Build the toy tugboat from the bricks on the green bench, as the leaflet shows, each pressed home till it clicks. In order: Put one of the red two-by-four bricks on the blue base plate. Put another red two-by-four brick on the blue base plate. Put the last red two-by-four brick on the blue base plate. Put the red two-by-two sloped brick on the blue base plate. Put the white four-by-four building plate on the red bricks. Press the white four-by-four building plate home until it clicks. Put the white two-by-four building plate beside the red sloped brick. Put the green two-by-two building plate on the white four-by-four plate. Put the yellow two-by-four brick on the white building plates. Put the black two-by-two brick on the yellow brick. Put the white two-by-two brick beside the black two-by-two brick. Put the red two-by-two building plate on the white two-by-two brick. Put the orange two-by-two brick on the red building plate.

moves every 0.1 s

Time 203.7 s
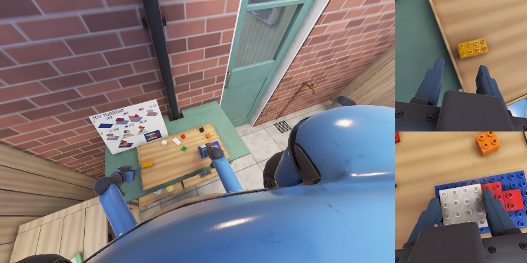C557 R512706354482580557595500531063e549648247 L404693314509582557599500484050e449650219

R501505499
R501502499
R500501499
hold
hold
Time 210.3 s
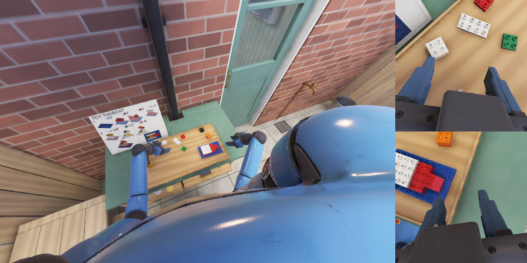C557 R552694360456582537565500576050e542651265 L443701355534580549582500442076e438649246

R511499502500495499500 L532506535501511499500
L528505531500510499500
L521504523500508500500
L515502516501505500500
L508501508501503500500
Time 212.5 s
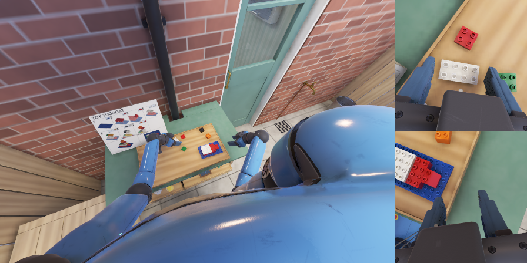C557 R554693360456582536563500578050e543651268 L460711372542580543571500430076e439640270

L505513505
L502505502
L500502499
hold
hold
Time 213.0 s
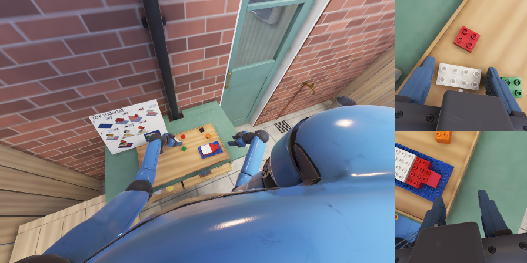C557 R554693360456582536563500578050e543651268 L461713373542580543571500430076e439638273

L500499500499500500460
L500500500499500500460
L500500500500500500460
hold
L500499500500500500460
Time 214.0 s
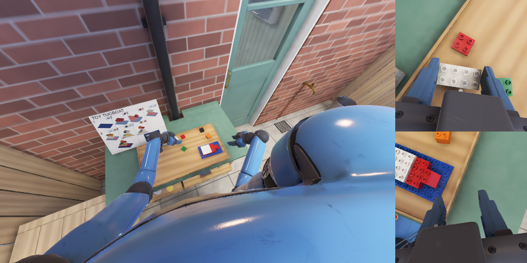C557 R554693360456582536563500578050e543651267 L463707372543580542570500429063e440640271

L537477491500508499500
L547484489500510499500
R500500500 L551492488500511500500
L553496488500511500500
L553497488500511500500
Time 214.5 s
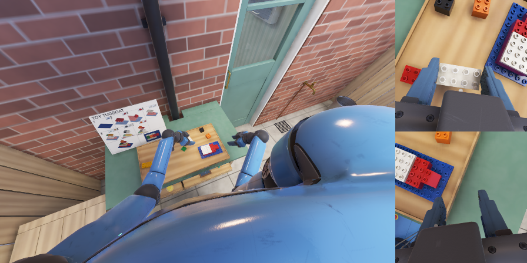C557 R554693360456582536563500578050e543651268 L489701366550580533555500417063e447641269

L552498488500511499500
L552498487500511499500
L552498487500510500500
L551497488500510500500
L548500488500510500500
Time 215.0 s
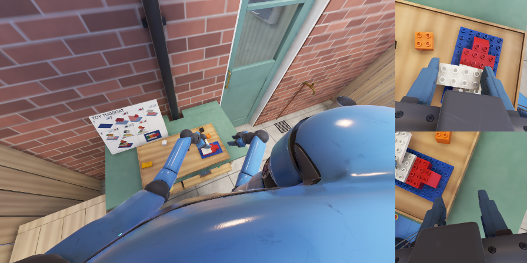C557 R554693360456582536563500578050e543651268 L518700359556580523538500407063e457638272

L541504489500509500500
L525509492
L510511495500502499500
L502508497
L500504499
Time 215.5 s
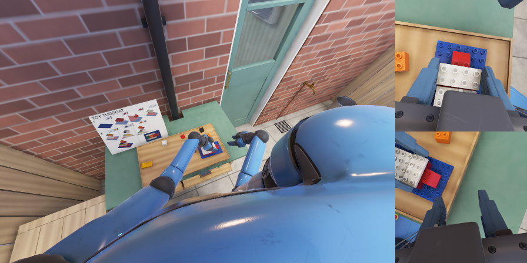C557 R554693360456582536563500578050e543651267 L527704356557580519531500405063e462634275

hold
L500500500
hold
hold
hold
hold
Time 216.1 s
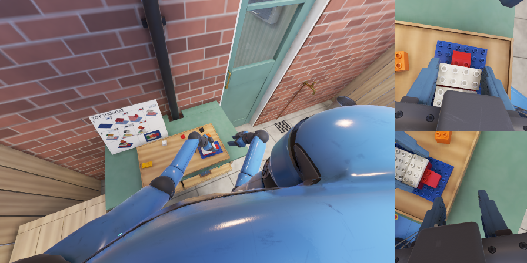C557 R554693360456582536563500578050e543651268 L527705356557580519531500405063e462634275

L499501499
L498502499
L498502499
L499502500500501501500
L500502500
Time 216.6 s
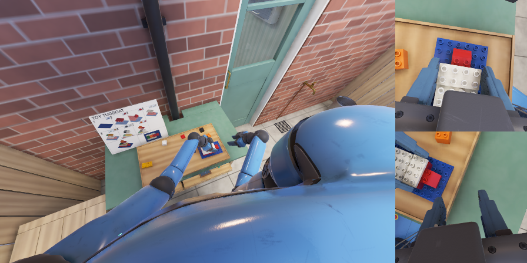C557 R554693360456582536563500578050e543651268 L526706356557580518530500405063e462634275

L500502500500500500500
L500504499
L500506499
hold
hold
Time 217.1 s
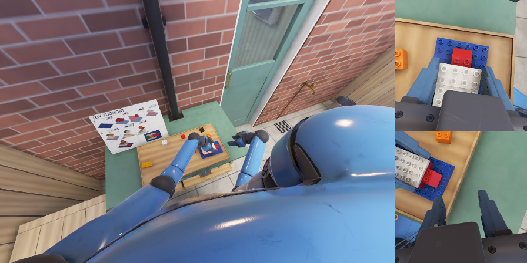C557 R554693360456582536563499578050e544651268 L527706356558580519531500405063e463634276

hold
L500509499499500501500
L500512499
L500515499
L500517499499500502500
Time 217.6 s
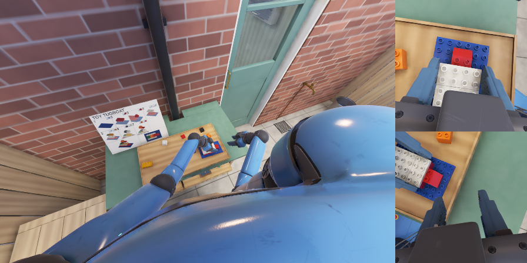C557 R554693360456582536563499578050e544651269 L527707357558579519531500405063e463633278

hold
L499514499
L499509499499500501500
L499505499
L500504499
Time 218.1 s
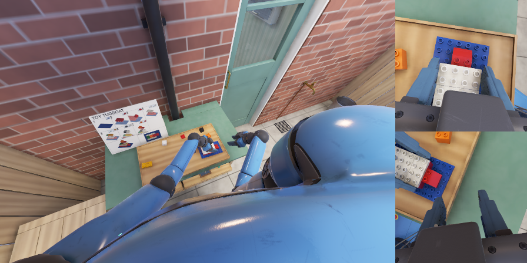C557 R554693360456582536563500578050e543651268 L526707356557580518531500405063e462633276

hold
hold
hold
L499502499
L499501499500500501511
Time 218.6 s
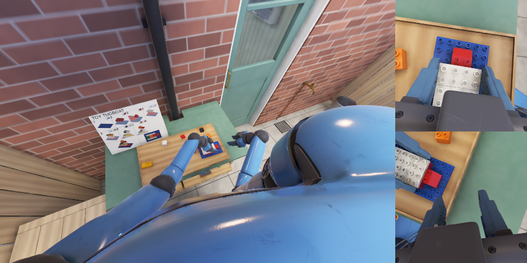C557 R554693360456582536563500578050e543651268 L527707356557580518531500405063e463634276

hold
hold
L500499499500500500500
L500497500
L500488500
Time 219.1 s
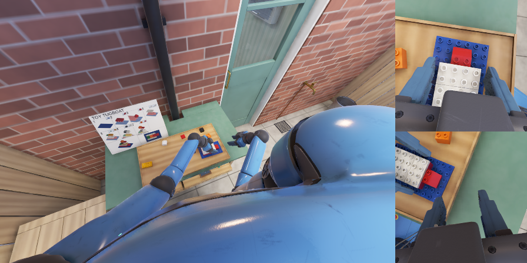C557 R554693360456582536563500578050e543651268 L526706356557580518531500405074e463634276

L498477499500500500474
L486471496
R498500499500500500497 L471472492
R488501498 L458484488499501500500
R475503497 L451495486
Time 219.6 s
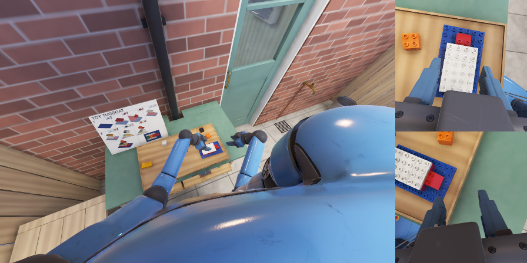C557 R550694359456582536563500578050e542651267 L512694352557580518530500405052e455640267

R462505496500499500500 L448500486500501501500
R454506496 L448501486500501501500
R450506496500499501500 L448501486
R448507495500498501500 L448501486
R448507495 L448501486499501501500
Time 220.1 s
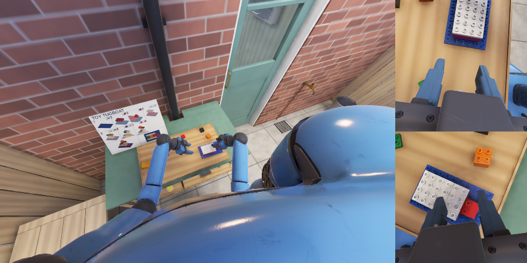C557 R524697358455582535561500579047e541650258 L484694345556581517529500404048e445646256

R448507495 L449501486
R448507495500499500500 L448501486500501501500
R448506495501498500500 L448501485
R448506496501498501500 L448501486
R448507496 L448501486499501501500
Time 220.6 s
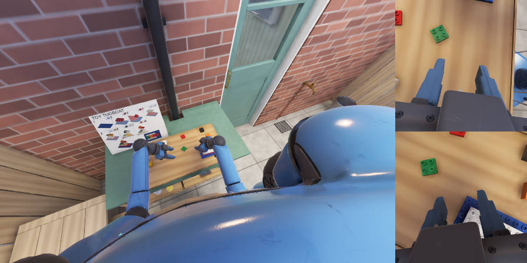C557 R496701355454582534559500580047e544650258 L456694337556581516528500404048e438648249

R450506496500499501500 L447501486
R455506496 L447501486500501501500
R465504497500499500500 L448501486
R476503498 L448500486500501501500
R487501499500499501500 L447500486499501501500
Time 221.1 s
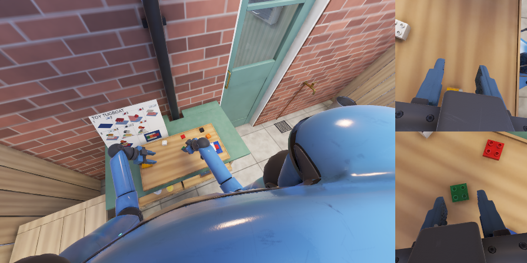C557 R477704354454582534558500581047e543651264 L427694330555582515527500404048e432648249

R495501499 L448501486
L452505487500501501500
L459511489500501501500
L474517493
L489519497
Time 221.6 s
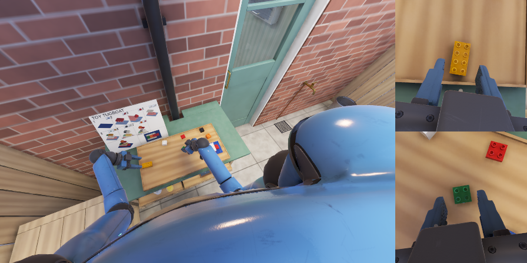C557 R476704354453582533558500581047e543651265 L407700324555582514525500403048e423645252

L497512499
hold
R500499500 L500501500
L500500500
hold
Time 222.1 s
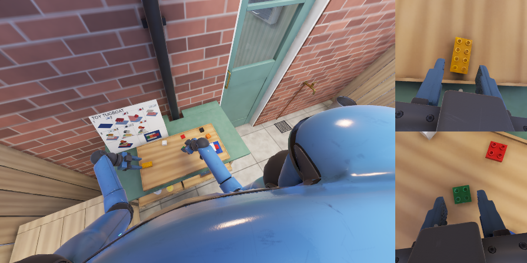C557 R476704354453582533558500581047e543651265 L406702324554583514525500403048e422645252

hold
R494507503
R489515507
R489519508
R491519506
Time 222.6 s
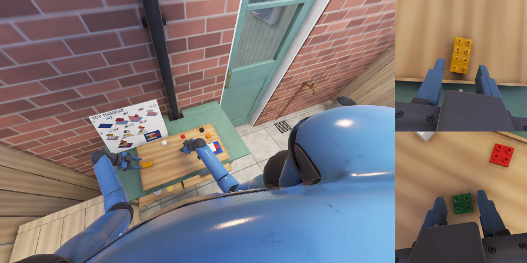C557 R472711357453582533558500582047e541651269 L407702324554583514526500403048e423645252

R494513503
R498506501
hold
hold
R500500500500500500460
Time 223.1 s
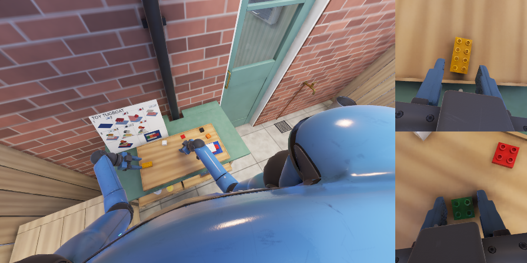C557 R471713357453582533558500582047e539650271 L406702324554583514526500403048e423645252

R500500500500500500460
R500500500500500500460
hold
hold
R500499500500500500465
hold
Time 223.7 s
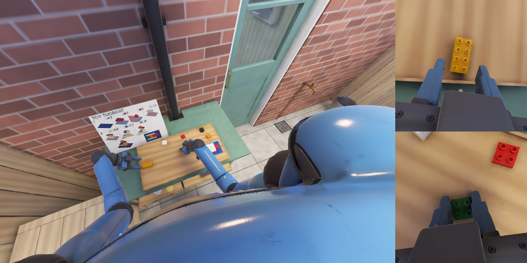C557 R471713357453582533558500582031e539650271 L407702324554583514526500403048e423645252

hold
R501498500
R503490499
R507481498500501500500
R516480498500507500500
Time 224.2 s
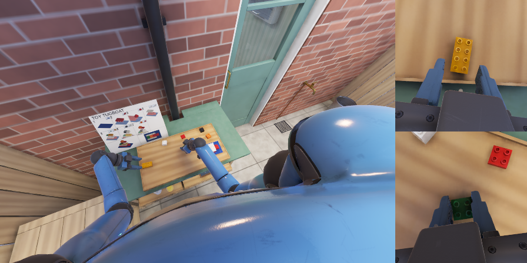C557 R473708357454582534560500580031e541650269 L407702324554583514526500403048e423645252

R526483497500513500500
R531487497500516500500
R532490497500517500500
R533492497500518500500
R534492497500518499500
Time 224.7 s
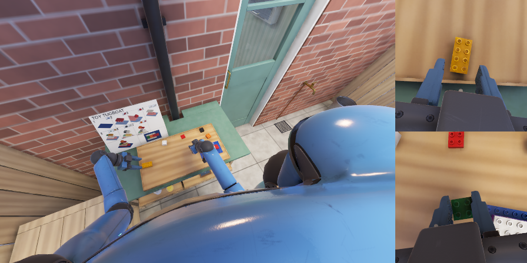C557 R490701355466582547581500558031e546650258 L406702324554583514526500403048e423645252

R534493496500517499500
R533495496500517500500
R531498497500516500500
R527501497500514500500
R518506498500509500500
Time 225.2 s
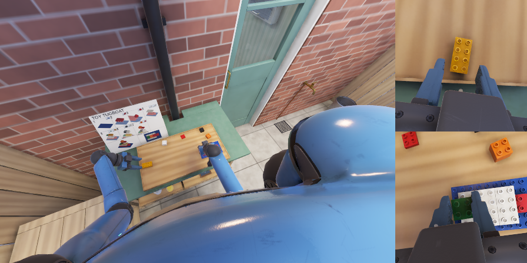C557 R507700353481582554595501532031e550649249 L406702324554583514526500403048e423645252

R509509499
R504508499500501499500
hold
R500501500
hold
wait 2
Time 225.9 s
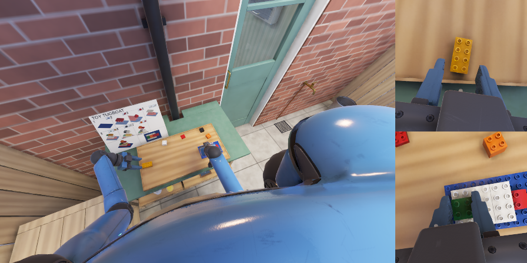C557 R508703353482582554595500531031e550648248 L407702324554583514526500403048e423645252

hold
R500502499
R499503499
R499503499
R500503500
R500506500
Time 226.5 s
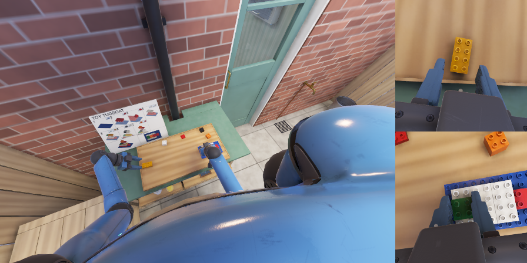C557 R508704352482582554595500531031e550648248 L407702324554583514526500403048e423645252

R500509500
R500511500499500500500
R500511500
R500511499
R500510499 L500501502
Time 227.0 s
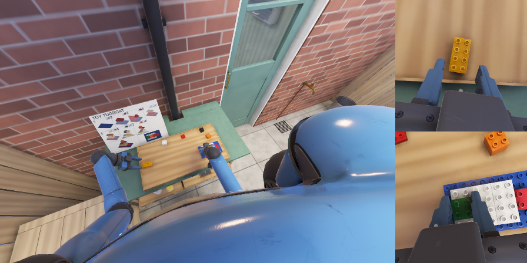C557 R508706354482581556595500531031e550649249 L406702325554583515526500403048e423645253

R500505499
R500501499498500500500
R500500499
hold
hold
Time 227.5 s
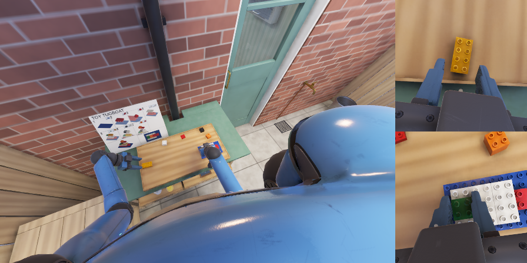C557 R508705352483582555595500531031e550648247 L407702324554583514525500403048e423645252

hold
hold
hold
R500500500500500500511 L509508503
L518515505500501500500
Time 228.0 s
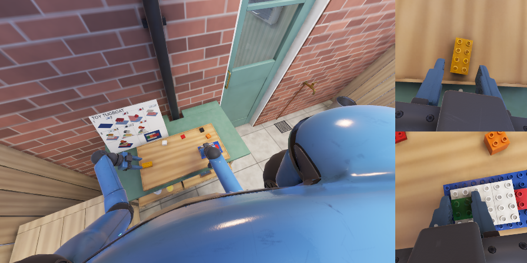C557 R508705352483582555595499531031e551648248 L408704325554583514526500403048e423645252

L519519505
L516519504500500500460
L510513502500500500460
L503506501500500500460
L500502501
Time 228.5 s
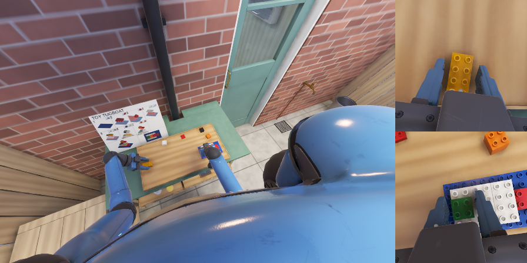C557 R508706352483582555595500531042e550648248 L415712326555583513525500403045e425645253

L500500500500500500460
L500500500500500500469
R501498500
R503489501
R508480502500499500508
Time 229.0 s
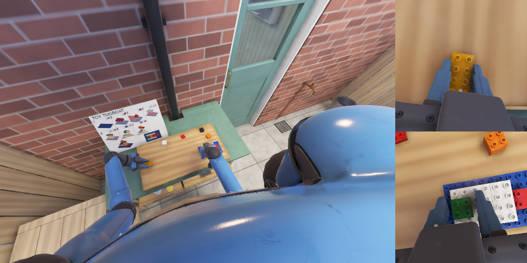C557 R508703352483582555595500531042e550648247 L415712327555583514525500403030e425645253

R522479504500493500500
R536483506499487500500 L500498500
R544488508497484499500 L501488500
R547493508496482497500 L505478501
R549496509499482499500 L519475505500500500500
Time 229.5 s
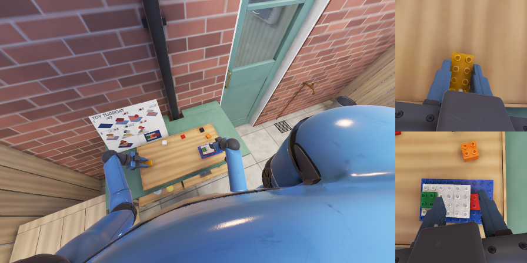C557 R528695355472584546585500552050e542649249 L416707327554583514525500403030e426646252

R548496510503482502500 L535477509500499500500
R546497509503483502500 L545484512
R542497507501485501500 L549492513
R533497505500488500500 L551496514500499499500
R523498504500492499500 L550498513
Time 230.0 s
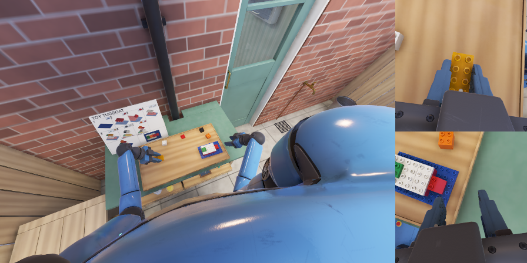C557 R549693359457581539568500574050e542651265 L436699332554583514526500403030e434648249

R512500502499496499500 L549498513
L549497513501499500500
L549497514
L550497514500499499500
L550497514500499499500
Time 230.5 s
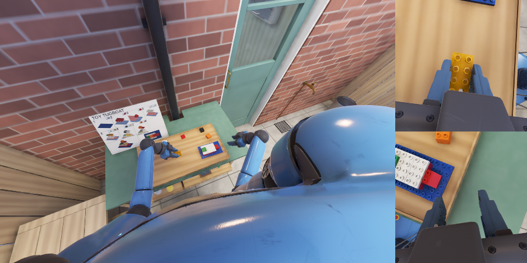C557 R554693360456582536563500577050e543651268 L467698340554583515528500404030e440647252

L550498514500499500500
L550498514
L549498514500499500500
L549497514
L550497514501499499500
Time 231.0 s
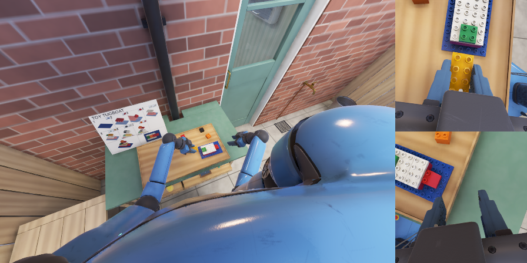C557 R554693360456582536563500577050e543651268 L495697347553583516529499404030e448644259

L550498514
L549499514500499500500
L545501513
L539504511500499500500
L524508506
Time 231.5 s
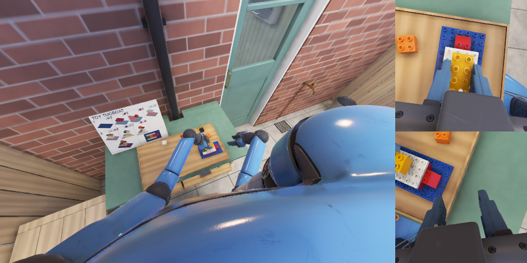C557 R554693360456582536563500577050e543651267 L520698354553583516531499405030e459638271

L509511502
L501509501
L499504501
L499501500
hold
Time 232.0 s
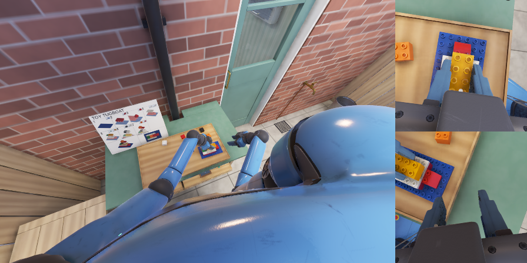C557 R554693360456582536563500577050e543651268 L523701355553583517531500405030e461636273

hold
hold
hold
hold
L498501499
L497502499
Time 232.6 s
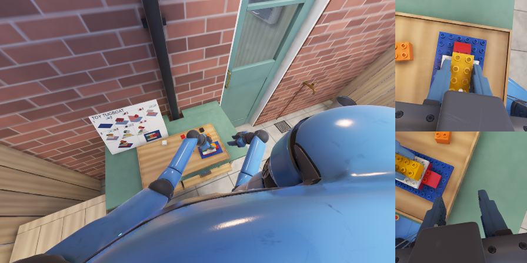C557 R554693360456582536563500577050e543651268 L523701354553583517531500405030e461636272

L498502499
L499502500
L500502500
L500502500
L500504500
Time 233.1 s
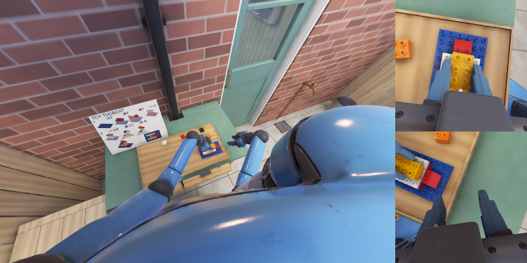C557 R554693360456582536563500577050e543651268 L522703354553583517531500405030e460636272

L500506500
hold
R500500501
hold
hold
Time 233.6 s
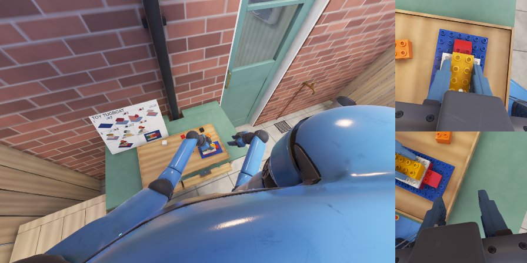C557 R554693360456582536563500577050e543651268 L522703355554583517531500405030e461636273

L500509499
L500512499500500501500
L500515499
L500517500499500502500
L500515499
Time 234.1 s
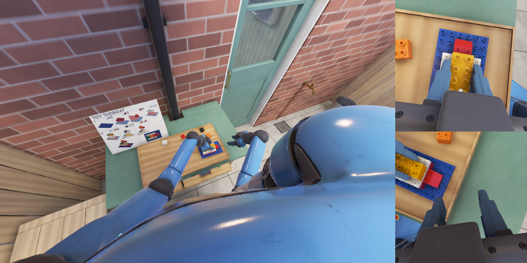C557 R554693361456582536563500577050e544651269 L523704356554582518531500405031e461636275

L500514499
L500509499
L499505499499500501500
L500504499
hold
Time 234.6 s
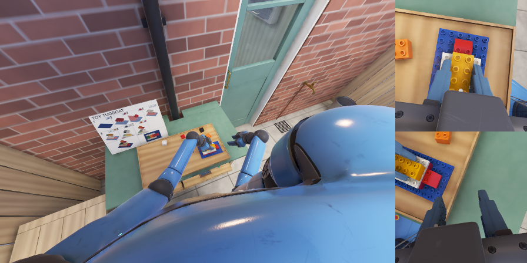C557 R554693360456582536563500577050e543651268 L522704355553583518531500405030e460636273

hold
L500502499
L500500499499500501512
hold
hold
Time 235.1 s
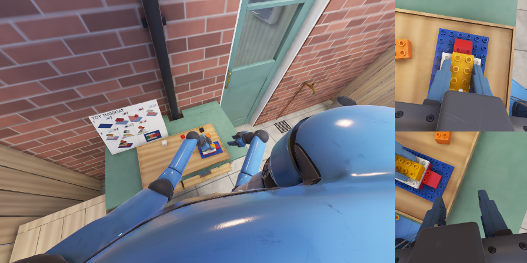C557 R554693360456582536563500577050e543651267 L522704354553583517531500405030e461636272

hold
hold
hold
R498500501500500500497 L499498500
R490502507500503500500 L496489500500499500500
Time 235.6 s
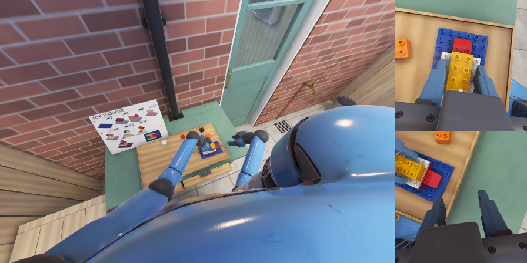C557 R553693360456582536563500577050e543651268 L522704354553583517531500405042e461636273

R480504514500506500500 L491481501500498500505
R468506520501509500500 L479483502500492499500
R460507525501511500500 L468490503500486499500
R456508528501512501500 L462496504500482499500
R456508529501513501500 L460500505501481499500
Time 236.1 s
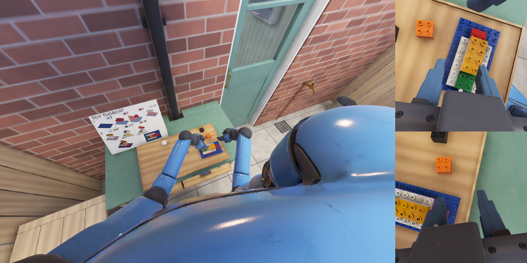C557 R536697372462582544576500565047e543651268 L509697356549583527548499412047e454642265

R456508530501513500500 L460503505501482500500
R457508529501513500500 L460503505500482500500
R459508528501512501500 L460503505500481499500
R462507525500511501500 L460503505501481499500
R470505519500509500500 L460503504501482500500
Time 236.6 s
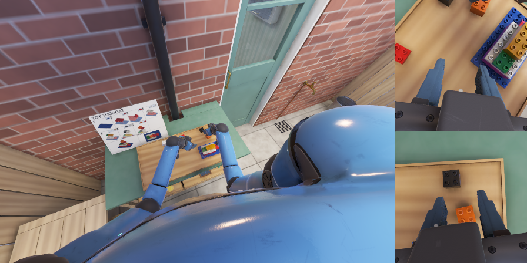C557 R513702388473581552589500546047e540650278 L487698359538582543576499435047e447646255

R480503513501506500500 L460503504501482500500
R489501507 L459503504501481500500
R496500503500501501500 L459504503501481500500
L460503503501482500500
R501500500500500500500 L459503503501481500500
